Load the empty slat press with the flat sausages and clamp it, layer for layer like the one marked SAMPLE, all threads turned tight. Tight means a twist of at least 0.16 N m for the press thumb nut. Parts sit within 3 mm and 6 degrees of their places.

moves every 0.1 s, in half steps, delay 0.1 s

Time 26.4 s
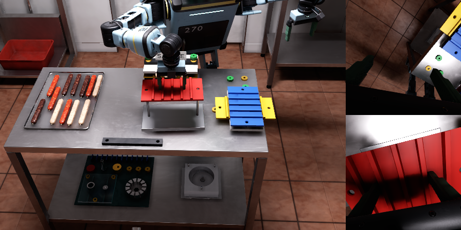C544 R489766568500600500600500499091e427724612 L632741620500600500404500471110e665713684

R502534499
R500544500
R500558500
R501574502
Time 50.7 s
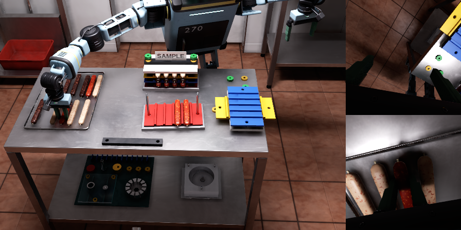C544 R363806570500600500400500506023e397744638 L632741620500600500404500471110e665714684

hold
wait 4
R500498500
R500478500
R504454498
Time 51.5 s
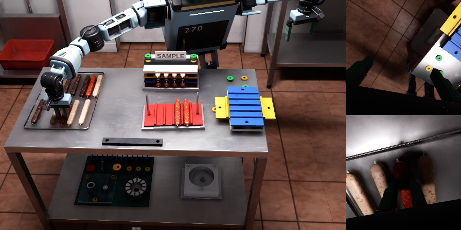C544 R363806570500600500400500506023e397744638 L632741620500600500404500471110e665714684

R523436497
R545428494
R572428492
R595432489500500500500
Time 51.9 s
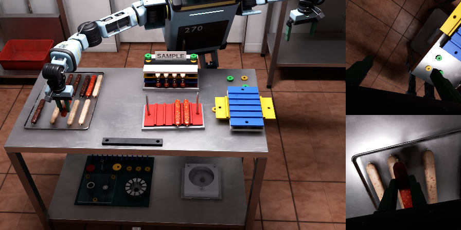C544 R372790569500600500400500506023e394739642 L632741620500600500404500471110e665714684

R608438488
R609442488500498500500
R611444487
R613446486e515490474
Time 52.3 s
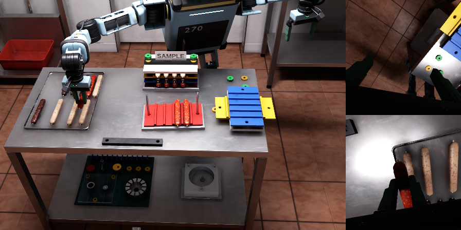C544 R395777566499600499400499505023e394738642 L632741620500600500404500471110e665714683

R611446487502498499500e521488468
R611446487e527488461
R613448486
R614452488499498498500
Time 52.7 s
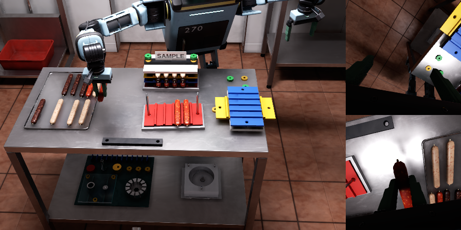C544 R420765563499600500400499504023e400735634 L632741620500600500404500471110e665714683

R614458488499496498500e539480454
R618464487e544464454
R619478486e548460454
R619498486500498500500e551472455
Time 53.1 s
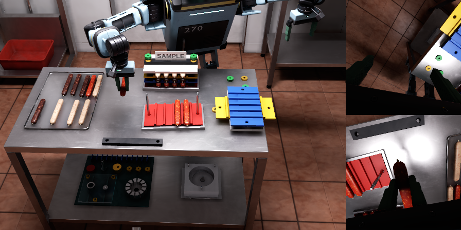C544 R445758560500600499400500503023e409729624 L632741620500600500404500471110e665714684

R618524487e555492454
R609546488502498499500
R597568489
R584586489
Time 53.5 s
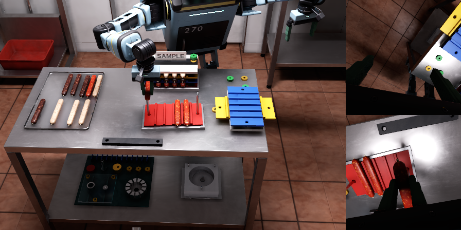C544 R469767558499600500400499501023e421730615 L632741620500600500404500471110e665714683

R572596490
R561598490
R545584493
R531560496
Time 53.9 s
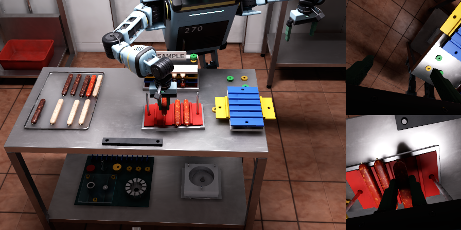C544 R482787556499600501400499501023e429739610 L632741620500600500404500471110e665714683

R514530498
R504510500
hold
hold
R499516503
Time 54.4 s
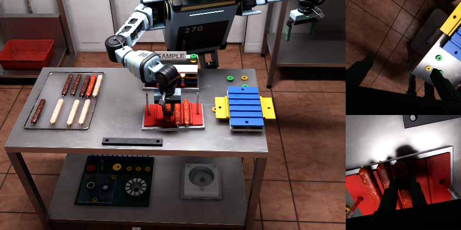C544 R484791555500600500400500501023e430740610 L632741620500600500404500471110e665714683

R499534503500498500500
R499540503
R501532502
R501518502
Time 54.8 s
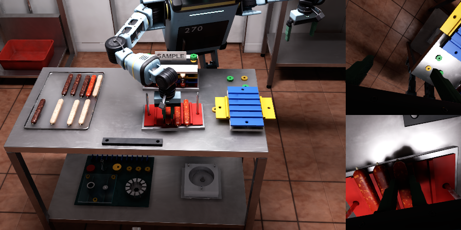C544 R484797556500600500400500501023e430743610 L632741620500600500404500471110e665714683

R500506500499500498505
hold
R500500500500500500500
hold
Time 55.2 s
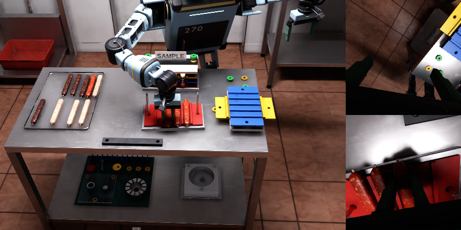C544 R484799556500600500400500501028e429744610 L632741620500600500404500471110e665714683

R500496500
R500470500
R495444498
R467442494
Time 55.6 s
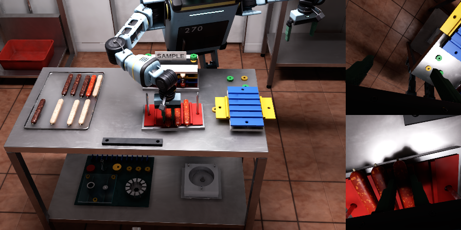C544 R484795556500600500400500500028e429742610 L632741620500600500404500471110e665714683

R436452492500500500504e466472516
R404464492e449476527
R389472498500502500500
R380480512
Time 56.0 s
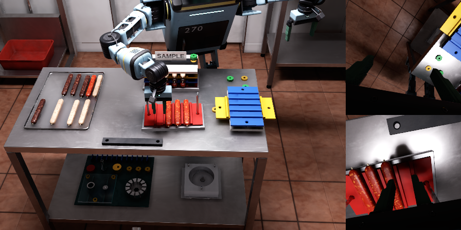C544 R472786554500600500400500500032e423738614 L632741620500600500404500471110e665714683

R383486526500502500500
R385496541
R390504554
R397510566500502500500
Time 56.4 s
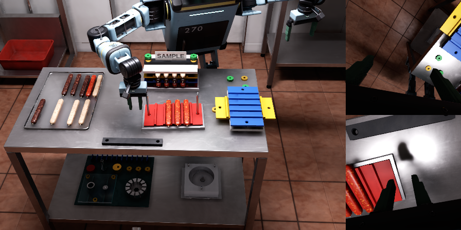C544 R443783561500600499400500502032e403737630 L632741620500600500404500471110e665714683

R405512575
R410516582503504501500
R416518584
R416520586500502500500
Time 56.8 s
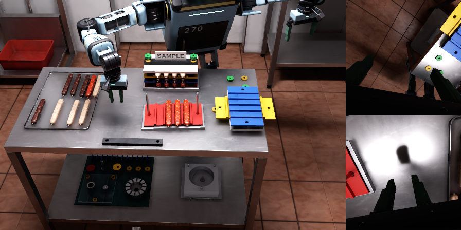C544 R423786577500600500400500504032e390736650 L632741620500600500404500471110e665714683

R417518588
R415518589502502499500
R414518585502502499500e480486599
R410516582e487490600
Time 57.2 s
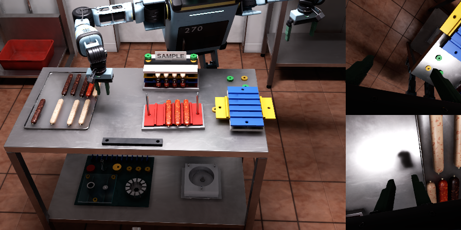C544 R407790594500600500400500505032e384734668 L632741620500600500404500471110e665714683

R415512573e494490587
R430512561e499494565
R450508546
R475504523
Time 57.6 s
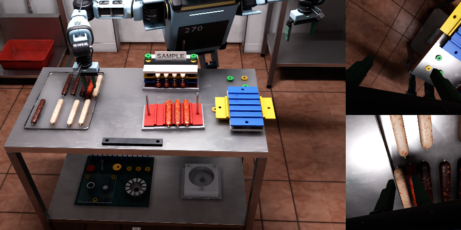C544 R388793611500600500400500506032e382731689 L632741620500600500404500471110e665714684

hold
R500500500
hold
hold
hold
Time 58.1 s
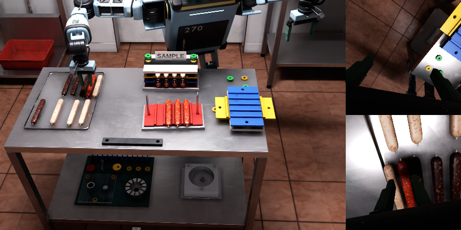C544 R386794613500600500400500506032e383731690 L632741620500600500404500471110e665714684

R485510515500502500475
R470518532
R465526536
R470532532
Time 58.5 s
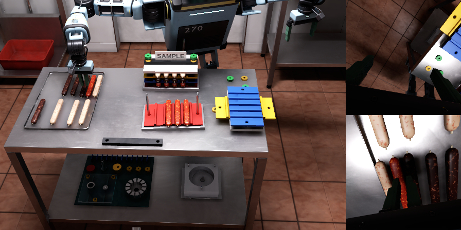C544 R380797618500600500400500506004e383730695 L632741620500600500404500471110e665714684

R482532518
R492526507
R500518500
R500514500
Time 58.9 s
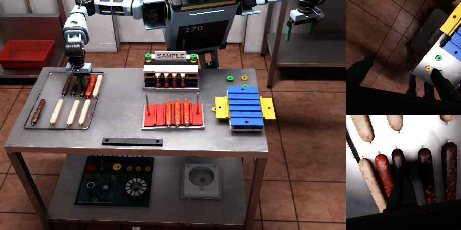C544 R378803621500600500400500506004e383730696 L632741620500600500404500471110e665714684

hold
R498504501
R489504500
R478504500
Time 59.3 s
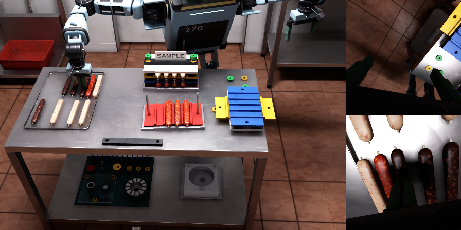C544 R377803621500600500400500506004e383730696 L632741620500600500404500471110e665714684

R483504500
R494502500
R500490500e501504502
R502476499e501504508
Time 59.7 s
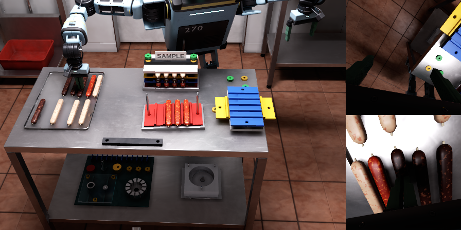C544 R375803621500600500400500506004e383730696 L632741620500600500404500471110e665714684

R508458493e500502500
R516450487e499500498
R528466480
R536486472500500500528
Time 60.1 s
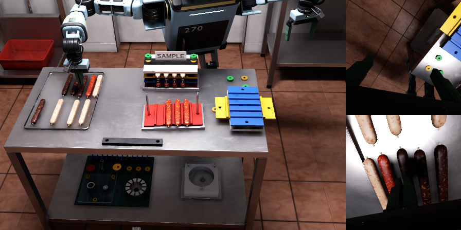C544 R378795619500600500400500506004e383730696 L632741620500600500404500471110e665714683

R537498470
R534502471
R521504483
hold
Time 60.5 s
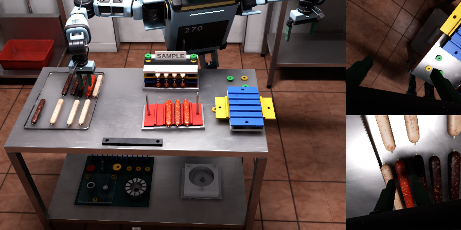C544 R385794613500600500400500506032e383731691 L632741620500600500404500471110e665714684

R500500500
hold
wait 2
R500510517500502500475
R501520534
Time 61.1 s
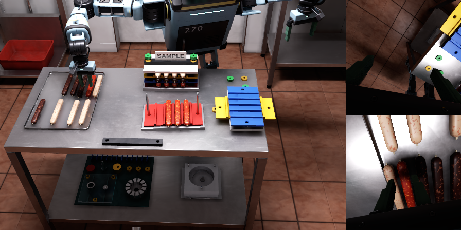C544 R385794613500600500400500506032e383731691 L632741620500600500404500471110e665714684

R501526539
R501526530
R502526516
R502524506
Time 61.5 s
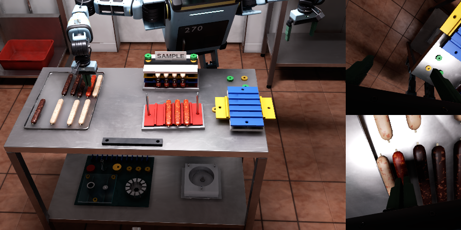C544 R386800620500600500400500507003e383729696 L632741620500600500404500471110e665714684

R500518500
R500514500e499508498
R500508500
hold
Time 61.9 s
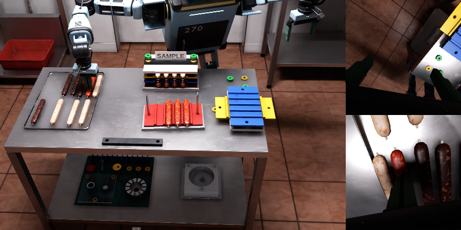C544 R386803621500600500400500507003e383730696 L632741620500600500404500471110e665714683

R489504500
R481504501
R486504502
R496502500
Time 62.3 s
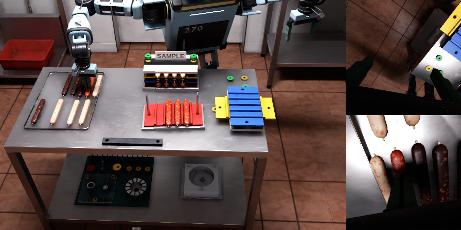C544 R384803621500600500400500507003e383730696 L632741620500600500404500471110e665714684

R497490499
R497474499
R499458492
R500452483502500499528
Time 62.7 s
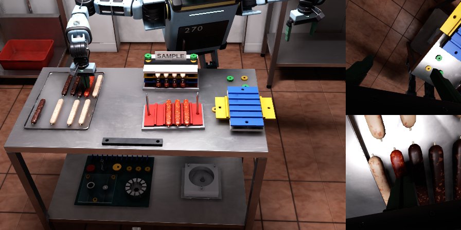C544 R383800620500600500400500507003e383730696 L632741620500600500404500471110e665714683

R500468468
R502488458
R501500470
hold
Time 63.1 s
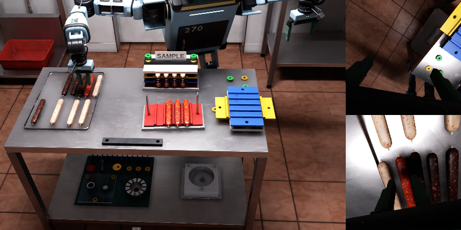C544 R383794614500600501400500507031e383730689 L632741620500600500404500471110e665714683

R500500500498500501500
hold
hold
hold
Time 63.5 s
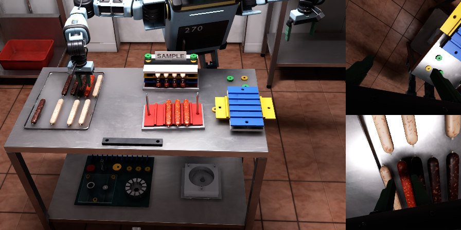C544 R383794613500600500400500507031e383730690 L632741620500600500404500471110e665714684

R483506516500500500475e501506513
R466514533e502506532
R461524537
R466530533
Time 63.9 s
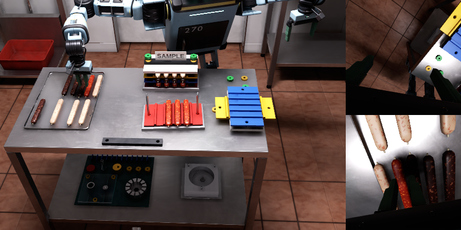C544 R379796618500600500400500507007e383731695 L632741620500600500404500471110e665714684

R480530519
R492526507
R500520500
R500514500
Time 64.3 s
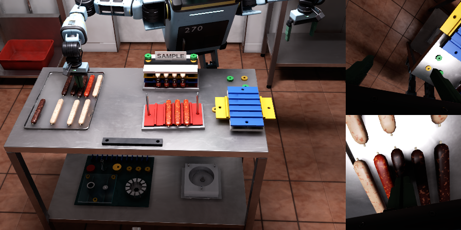C544 R375802621500600500400500507003e383730696 L632741620500600500404500471110e665714684

R500508500
hold
R491504499
R485504500
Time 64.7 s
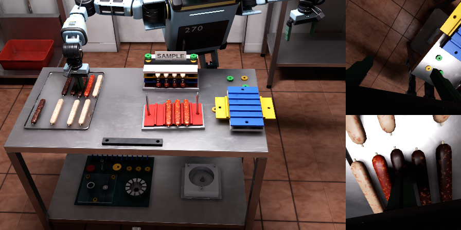C544 R375803621500600500400500507003e383730696 L632741620500600500404500471110e665714684

R487504501
R494502500
R498490501
R500476500
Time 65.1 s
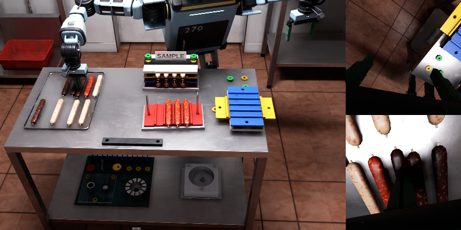C544 R373803621500600500400500507003e383730696 L632741620500600500404500471110e665714684

R509458494
R516450487e500502494
R526466479e498508484
R535484470500500500529
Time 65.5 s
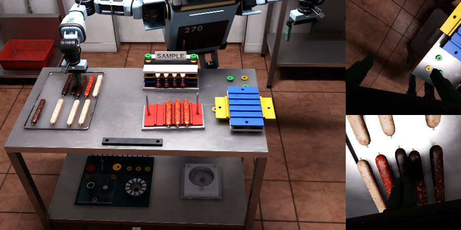C544 R375796620500600500400500507003e383730696 L632741620500600500404500471110e665714683

R539498469
R534504473
R522504485
R507502495
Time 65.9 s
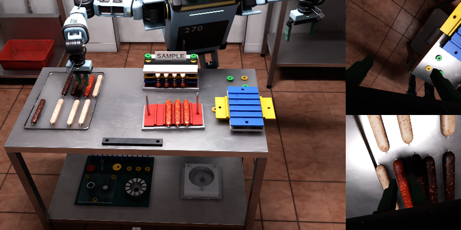C544 R383794613500600500400500507032e383731690 L632741620500600500404500471110e665714683

hold
hold
R500500500
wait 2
R501518508
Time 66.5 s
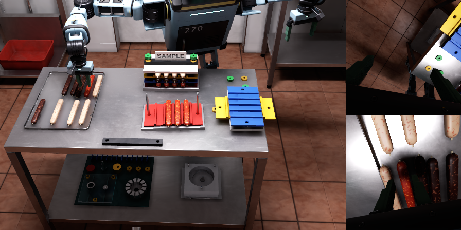C544 R383794613500600500400500507032e383731690 L632741620500600500404500471110e665714684

R502536514
R502542516
R502540510500500500497
R500534506
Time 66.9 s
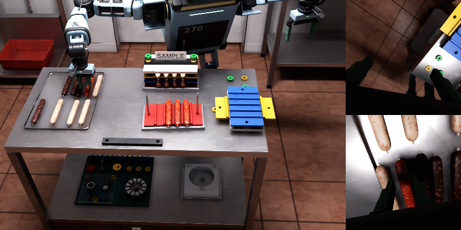C544 R383800615500600500400500507032e383730691 L632741620500600500404500471110e665714684

R499528503500498500497
R500518500
R500508500500500500497
R500502500
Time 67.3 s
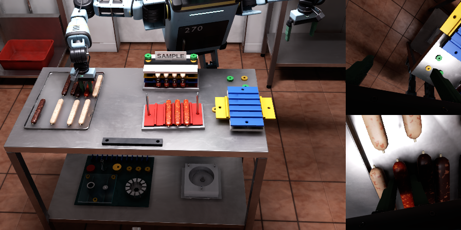C544 R383806616500600500400500506027e383730690 L632741620500600500404500471110e665714684

R500500500500500500497
R500500500
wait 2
R500496500
R500478500e500506506
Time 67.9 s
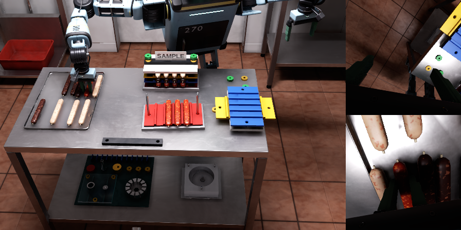C544 R383807616500600500400500507023e383730690 L632741620500600500404500471110e665714684

R506454498e500504506
R531436487e500502500
R561428475
R584428463
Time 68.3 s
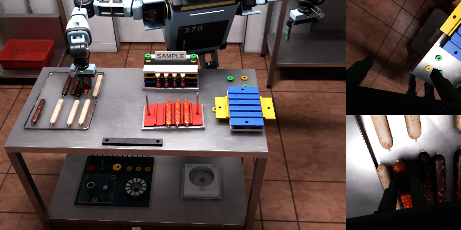C544 R386798615500600500400500507023e383731691 L632741620500600500404500471110e665714684

R599432457502498499500
R609440455
R613444454500498500500
R614450456500498500500
